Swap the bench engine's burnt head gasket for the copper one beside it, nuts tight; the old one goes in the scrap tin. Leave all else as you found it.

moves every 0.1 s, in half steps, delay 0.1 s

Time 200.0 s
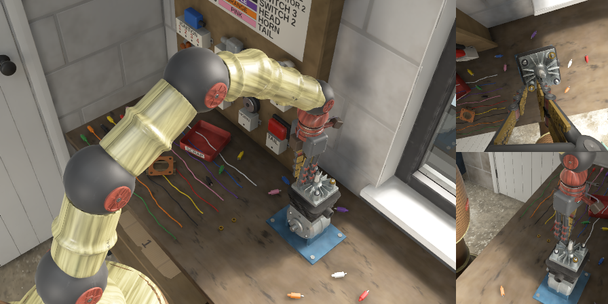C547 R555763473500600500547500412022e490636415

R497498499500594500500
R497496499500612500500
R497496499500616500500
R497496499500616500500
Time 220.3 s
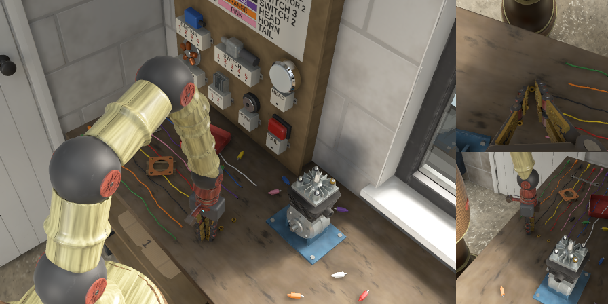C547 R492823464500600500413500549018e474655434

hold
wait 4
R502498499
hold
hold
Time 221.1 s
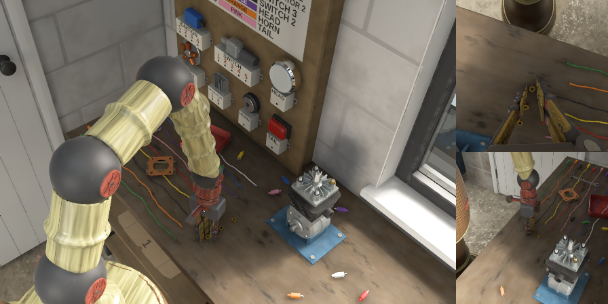C547 R492823464500600500413500549022e474655434

hold
R501470497
R506442498500506500497
R522418501500526500500
R537406502500548500500
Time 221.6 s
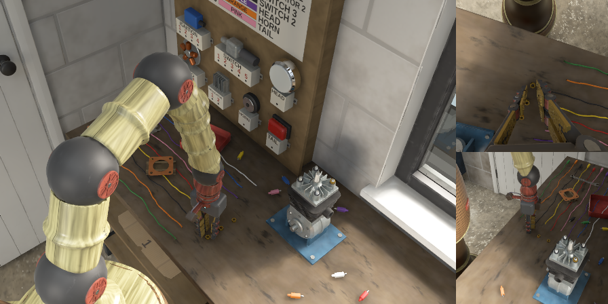C547 R493817464500600500414500551022e473650431

R546396505500560500500
R551394506498564501500
R553392507498566501500
R553392505498566501500
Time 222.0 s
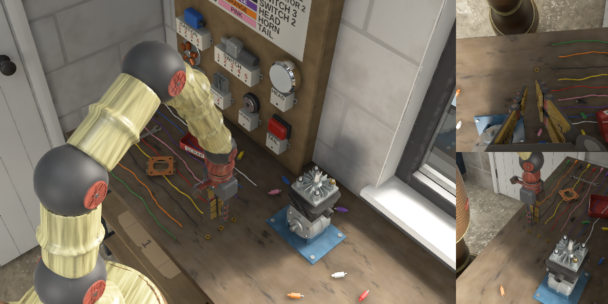C547 R502796465500600501442500581019e472636421

R551392506500566500500
R553392505500566500500
R557396506498566501500
R566400507498566501500
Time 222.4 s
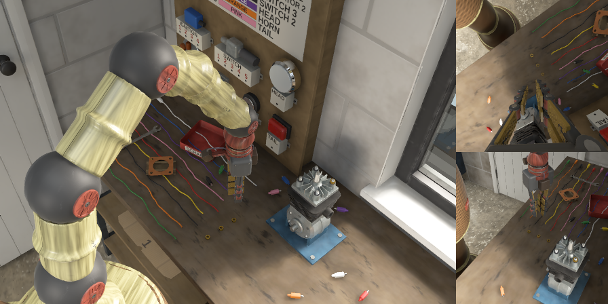C547 R514773466500600501488499599019e470626411

R577412509500564500500
R587424512500564500500
R597442511498566501500
R608458512500566500500
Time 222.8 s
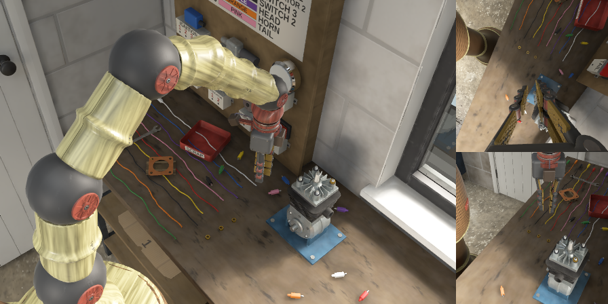C547 R530754468500600500536500593019e472622406

R612476512500564500500
R612488512500564500500
R613496514500564500500
R610502513499564498500
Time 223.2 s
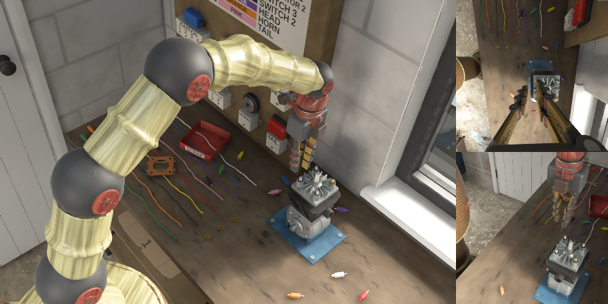C547 R555748471499600500577501564019e486629410

R592518510501560497500
R566532509501550497500
R533540503501530497500
R506538500
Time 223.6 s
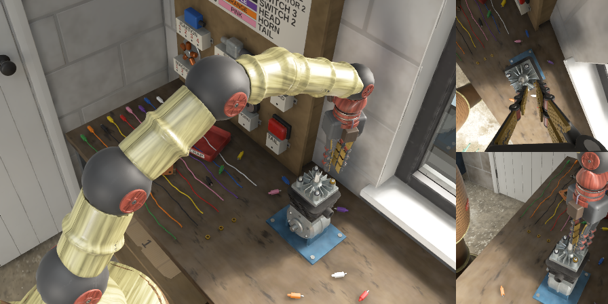C547 R576752473499600500597501525019e499641414

R495522498501502497500
hold
R497498499499500498500
hold
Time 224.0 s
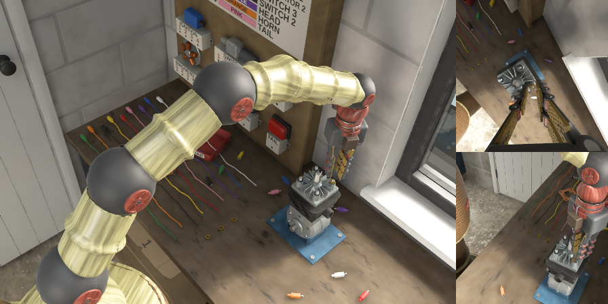C547 R577757473500600500598500520019e501643415

hold
hold
hold
hold
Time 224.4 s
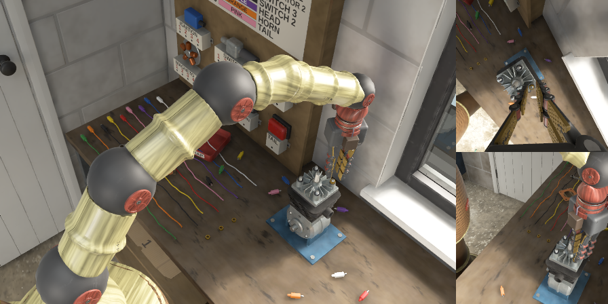C547 R578758473500600500598500520019e501643416

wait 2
R495494498
hold
R496496499
hold
